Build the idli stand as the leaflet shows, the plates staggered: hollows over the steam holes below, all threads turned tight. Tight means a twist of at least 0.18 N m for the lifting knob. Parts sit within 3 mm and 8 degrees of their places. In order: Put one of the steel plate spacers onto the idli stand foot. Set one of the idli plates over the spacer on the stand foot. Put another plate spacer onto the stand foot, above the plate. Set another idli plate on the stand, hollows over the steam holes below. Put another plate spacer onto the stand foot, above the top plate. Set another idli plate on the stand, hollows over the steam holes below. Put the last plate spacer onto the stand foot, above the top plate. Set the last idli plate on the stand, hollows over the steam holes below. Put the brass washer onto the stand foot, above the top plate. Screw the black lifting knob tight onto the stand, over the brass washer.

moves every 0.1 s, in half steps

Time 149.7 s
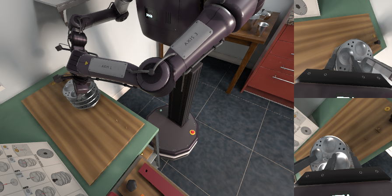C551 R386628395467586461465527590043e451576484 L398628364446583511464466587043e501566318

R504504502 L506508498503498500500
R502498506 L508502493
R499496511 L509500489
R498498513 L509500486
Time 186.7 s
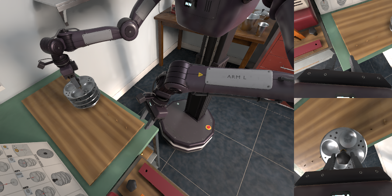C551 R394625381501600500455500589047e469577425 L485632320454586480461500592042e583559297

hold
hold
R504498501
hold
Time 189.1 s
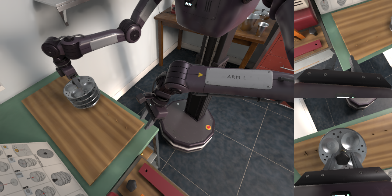C551 R394625381500600500564500423047e471580424 L484632320454586480461500592042e583559297

R503496503500474500500
R501498501500430500500
R501498501500402500500
R501498501500394500500
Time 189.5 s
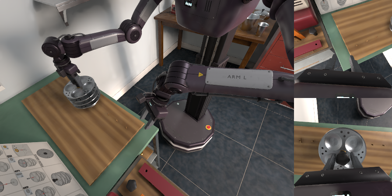C551 R394625381500600500586500450047e472581425 L485632320454586480461500592042e583559297

R503498503500394500500
R503498503500394500500
R504498501499392501500
R503496500499394501500
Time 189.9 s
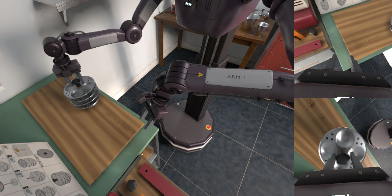C551 R394625381500600500592500540047e473582426 L485632320454586480461500592042e583559297

R501498501500394500500
R501496501500394500500
R503498503500394500500e491490498
R501498501500394500500
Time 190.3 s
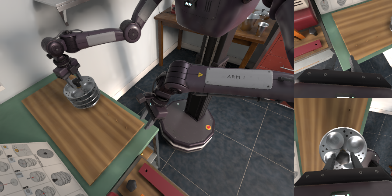C551 R394625381500600500542500591047e472580425 L484632320454586480461500592042e583559297

R503498503500392500500
R503496503499392499500
R504498501499418499500
R503496500500464500500
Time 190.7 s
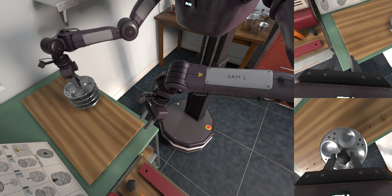C551 R394625381500600500458500591047e469577425 L484632320454586480461500592042e583559297

R503498503500492500500
hold
R503498503500502500482
hold
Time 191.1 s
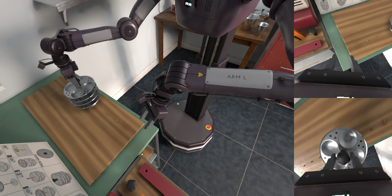C551 R394625381500600500455500589047e468577425 L485632320454586480461500592042e583559297

hold
hold
hold
hold
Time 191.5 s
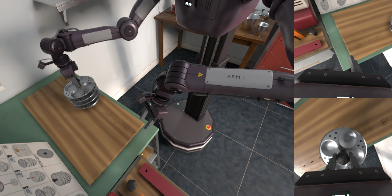C551 R394625381500600500455500589038e468577425 L484632320454586480461500592042e583559297

hold
hold
R504498501500524500500
R504498501500570500500
R503500500500600500500
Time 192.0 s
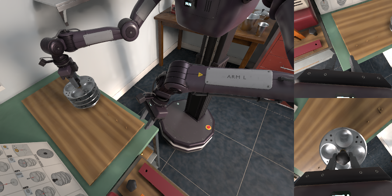C551 R394625381500600500489500599038e470578425 L484632320454586480461500592042e583559297

R503500500500606500500
R504500501500606500500
R504500501500606500500
R504500501500606500500
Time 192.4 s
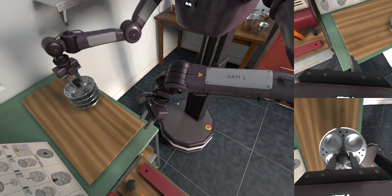C551 R394625381500600500566500575038e472581425 L484632320454586480461500592042e583559297

R504500501500606500500
R504500501500608500500
R504500501500608500500
R504500501500606500500
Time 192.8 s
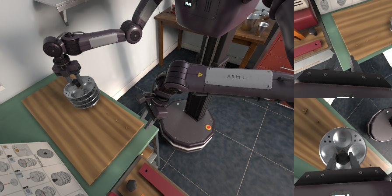C551 R394625381500600499600500501038e473582425 L484632320454586480461500592042e583559297

R504500501500606500500
R504502501500606500500
R504502501501606499500e486478482
R506502503501582499500
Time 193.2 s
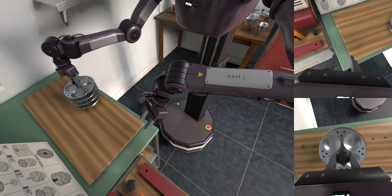C551 R394625381500600500570500429038e471580424 L485632320454586480461500592042e583559297

R506502503501538499500
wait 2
R504500501500498500510
R504500501500498500509
hold
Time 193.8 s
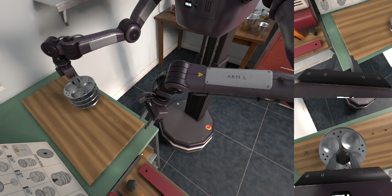C551 R394625381500600500563500423038e471579424 L484632320454586480461500592042e583559297

hold
hold
R504500501
R503498503500492500500
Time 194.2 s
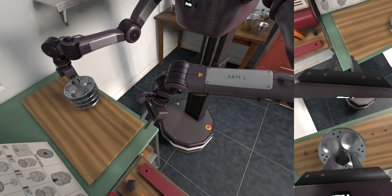C551 R394625381500600500564500423047e471579424 L485632320454586480461500592042e583559297

R503498503500454500500
R503498503500412500500
R501498501500396500500
R501496501500394500500
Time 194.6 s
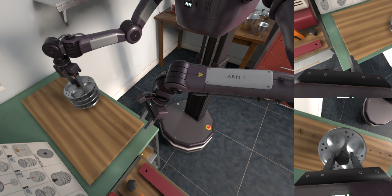C551 R394625381500600500595500469047e472581425 L485632320454586480461500592042e583559297

R501496501499392501500
R503498503499392501500
R503498503500394500500
R501498501500394500500
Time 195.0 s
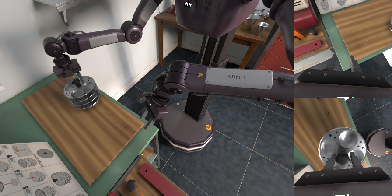C551 R394625381500600500581500558047e473582426 L485632320454586480461500592042e583559297

R501498501500394500500
R503498500500394500500
R503496503500394500500
R503496503499392499500e487484496
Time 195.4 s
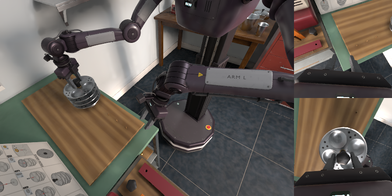C551 R394625381500600500512500599047e471580425 L484632320454586480461500592042e583559297

R501498501499392499500
R503498500500402500500
R504496501500440500500
R503496503500480500500
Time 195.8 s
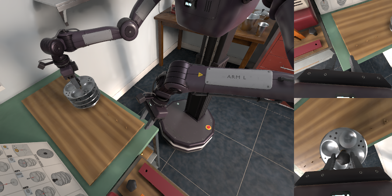C551 R394625381500600500456500590047e469577425 L484632320454586480461500592042e583559297

R503498503
R503498503499502501482
hold
R504498501500500500500
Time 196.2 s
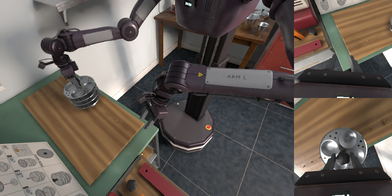C551 R394625381500600500455500589040e469578425 L485632320454586480461500592042e583559297

hold
hold
hold
R503498500500508500500
R503500500500546500500
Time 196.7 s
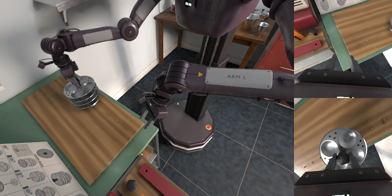C551 R394625381500600500462500592038e469578425 L485632320454586480461500592042e583559297

R503500500500588500500
R503500500500606500500
R503502500500608500500
R504502501500608500500
